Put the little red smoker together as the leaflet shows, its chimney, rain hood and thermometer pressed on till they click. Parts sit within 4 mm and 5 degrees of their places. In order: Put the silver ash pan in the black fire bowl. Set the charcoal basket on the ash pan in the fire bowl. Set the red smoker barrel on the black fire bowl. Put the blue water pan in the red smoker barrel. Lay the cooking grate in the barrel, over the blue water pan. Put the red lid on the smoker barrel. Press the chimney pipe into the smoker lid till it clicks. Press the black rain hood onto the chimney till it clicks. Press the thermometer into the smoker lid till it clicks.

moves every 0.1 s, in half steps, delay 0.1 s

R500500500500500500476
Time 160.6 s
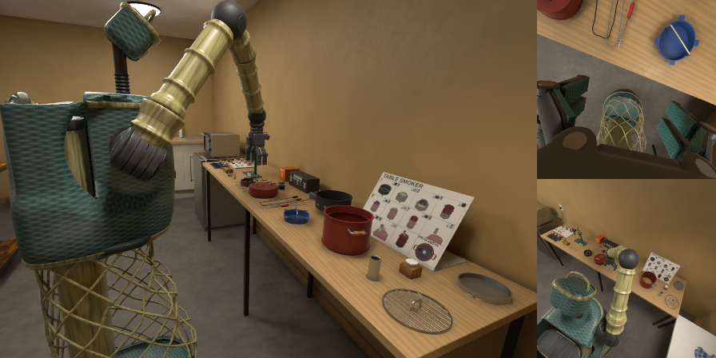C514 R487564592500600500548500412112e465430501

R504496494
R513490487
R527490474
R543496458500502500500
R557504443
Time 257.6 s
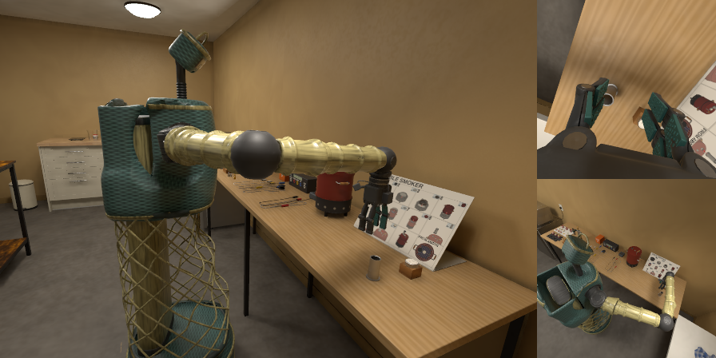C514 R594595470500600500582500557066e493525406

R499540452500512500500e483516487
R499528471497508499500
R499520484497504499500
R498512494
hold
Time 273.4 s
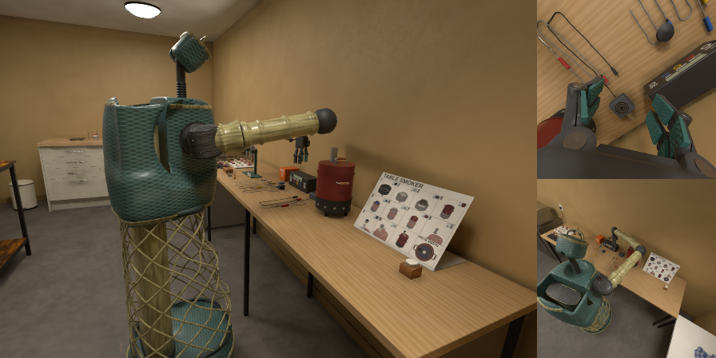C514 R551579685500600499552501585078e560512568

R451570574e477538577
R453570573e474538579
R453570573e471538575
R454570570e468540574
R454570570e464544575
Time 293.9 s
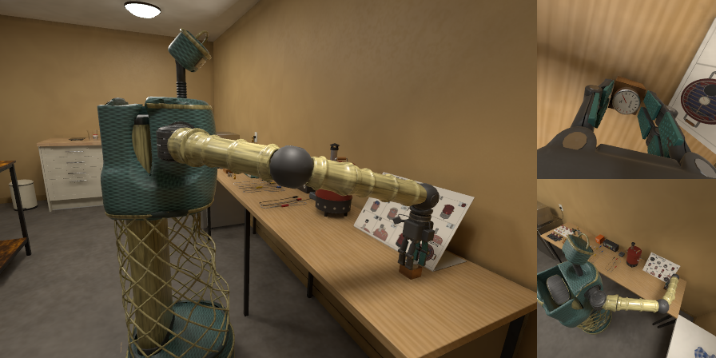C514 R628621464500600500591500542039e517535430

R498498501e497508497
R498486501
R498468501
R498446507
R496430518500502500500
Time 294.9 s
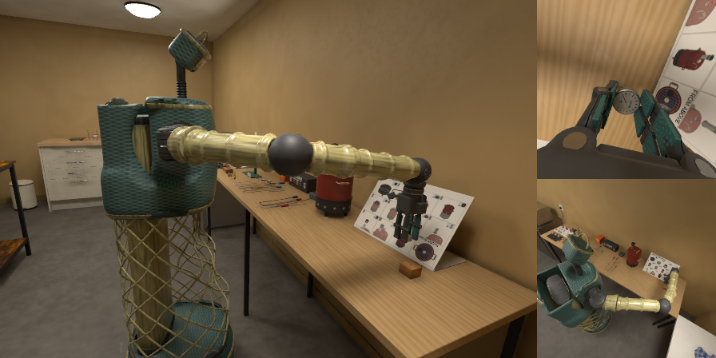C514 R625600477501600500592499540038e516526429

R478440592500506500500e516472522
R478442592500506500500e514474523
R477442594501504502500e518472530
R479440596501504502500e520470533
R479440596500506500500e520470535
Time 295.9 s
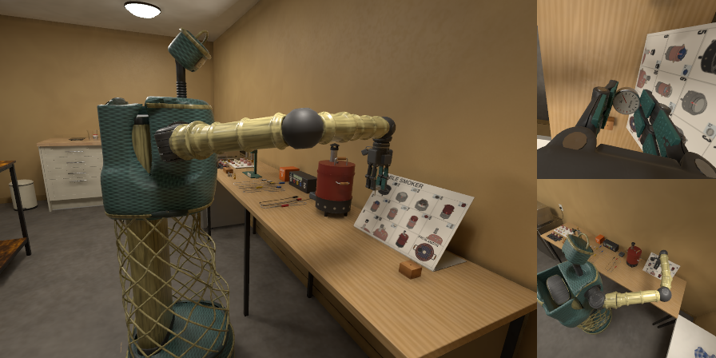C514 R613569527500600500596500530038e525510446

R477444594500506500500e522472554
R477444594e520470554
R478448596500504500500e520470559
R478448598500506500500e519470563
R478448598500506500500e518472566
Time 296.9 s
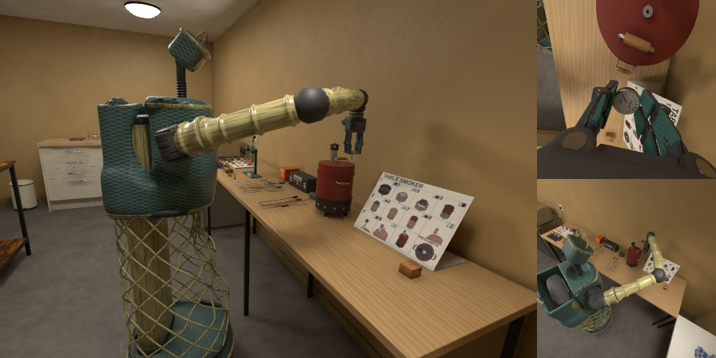C514 R600540581500600500598500519038e535492484

R476470603500506500500e507478582
R476490603502506499500e511492583
R476514599502506499500e510504575
R484540571e511516551
R492554539500502500500e508524525
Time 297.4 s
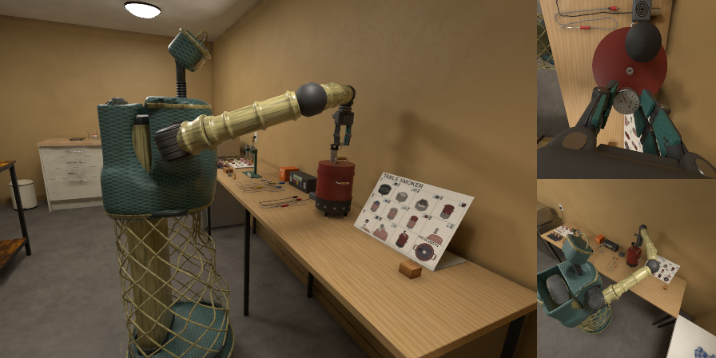C514 R594537608500600500599500513038e537491504

R496550514e508526506
R497538503
R499522503
R499514503
hold
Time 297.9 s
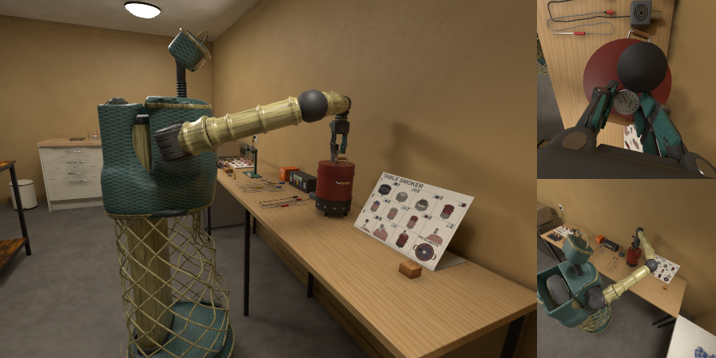C514 R593548612500600500599500513038e539495505

R499502498
hold
R500500500
hold
hold
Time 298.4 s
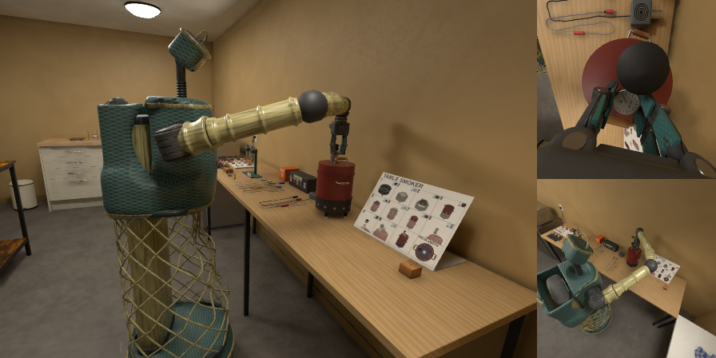C514 R593549611500600500599500513038e539495505

hold
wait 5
R500502500
R501506502
R501510502
R501510502
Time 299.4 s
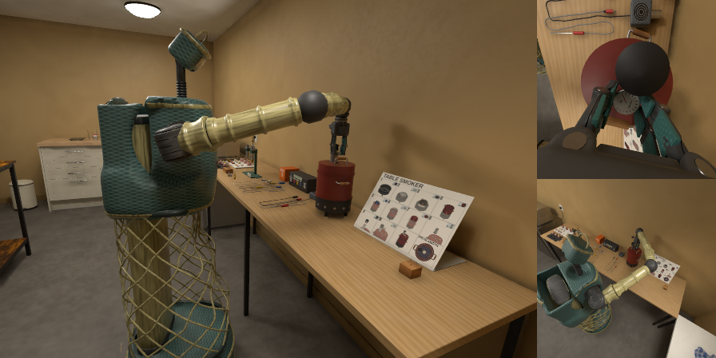C514 R593550612500600500599500513038e539496505

R500510500
R500510500
R500516500
R500520500
R500524500e503514495
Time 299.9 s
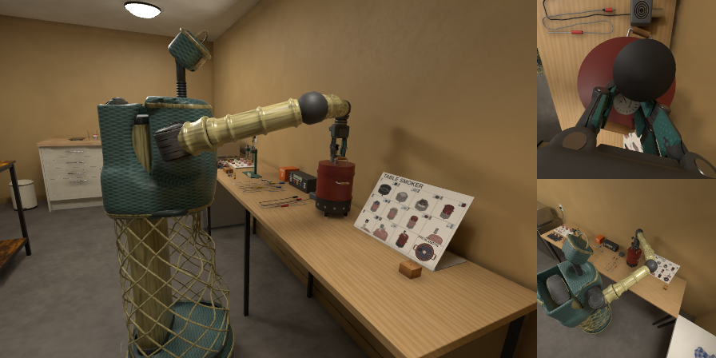C514 R593553612500600500599500513038e539497505

R500524500e505520496
R500534500
R500534500
R500542500
R502544499
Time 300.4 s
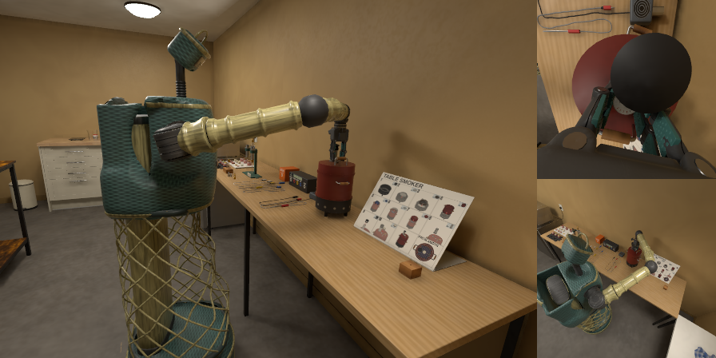C514 R593558612500600500599500513039e540500504

R502536499
R502538499
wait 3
R502528499
R502518499
R502510499
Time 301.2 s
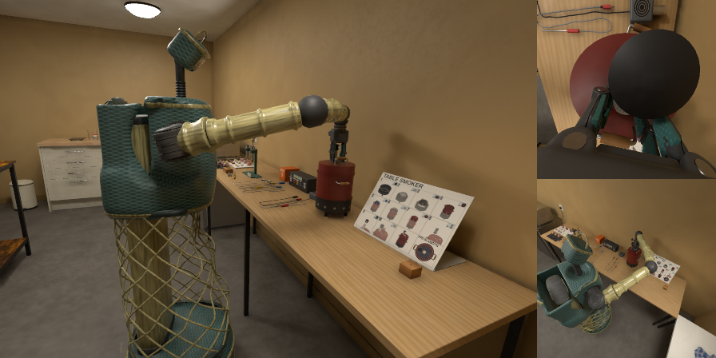C514 R593558612500600500599500513038e540500504

R502504499e500504500
R502500499e500504500
R501496497e500500500
hold
hold
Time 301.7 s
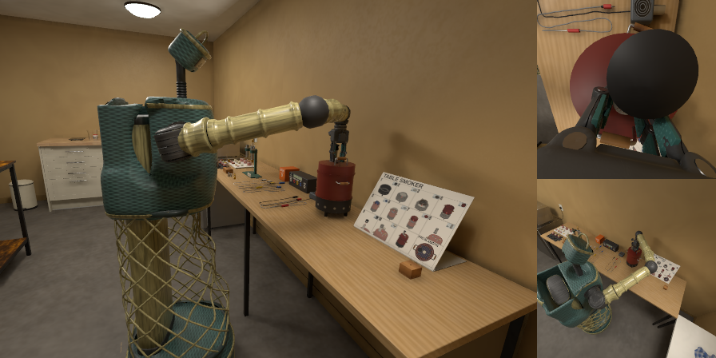C514 R593558611499600500599501513038e540500504

hold
R500496500500500500519
hold
hold
hold
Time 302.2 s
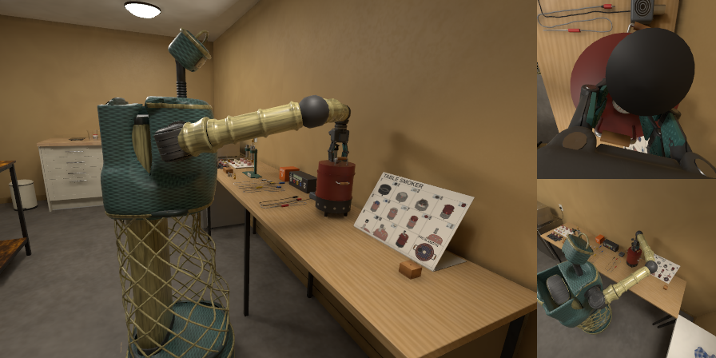C514 R594558611499600500599501513058e540500504

R499494503
R498484501
R499468496
R499450490e494480494
R495440472e492476475
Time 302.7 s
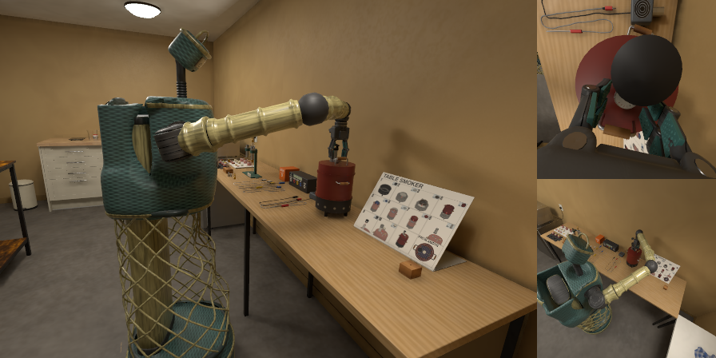C514 R593551610499600500599501513058e539497503

R487440449e487472449
R473446433e483470430
R455454429e480474422
R441460438e479478425
R430464450e476476430
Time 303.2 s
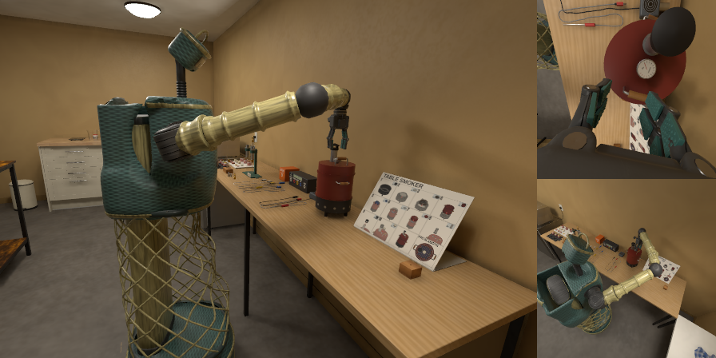C514 R586539596500600500599500513058e536491490

R420472464e476476441
R411474479e478478455
R415482493e484482472
R429490507e491486486
R446500516e497494499
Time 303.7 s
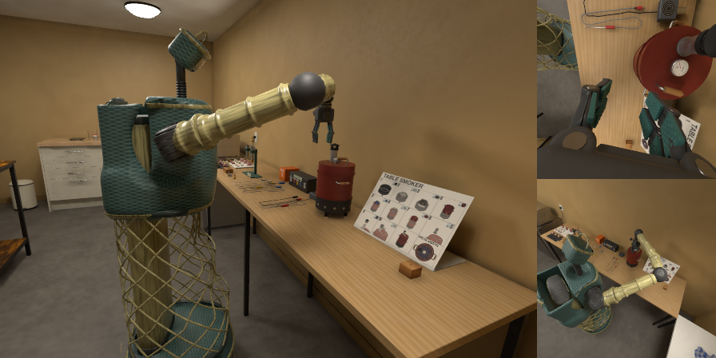C514 R564532589500600500599500513058e529484474

R465506516
R480508511
R491506505
R497506503
hold
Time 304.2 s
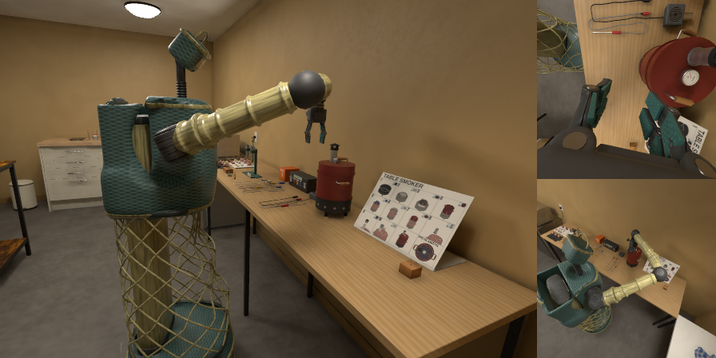C514 R559533591500600500599500513058e529483475

hold
hold
hold
hold
hold
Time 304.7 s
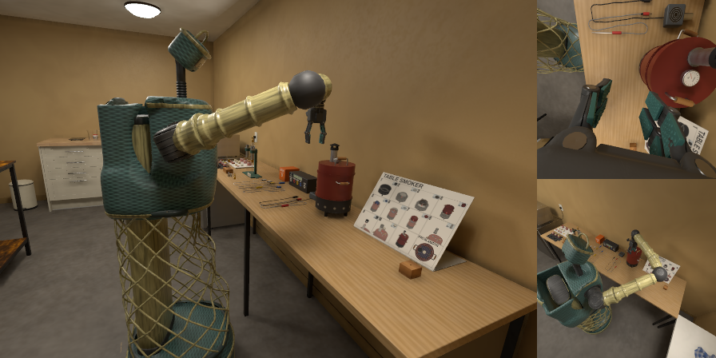C514 R559533592499600500599501513058e529484475

hold
hold
hold
hold
hold
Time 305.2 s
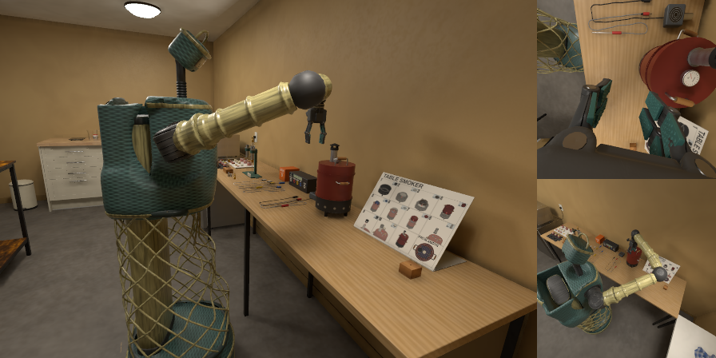C514 R559533592499600500599501513058e529484475

done
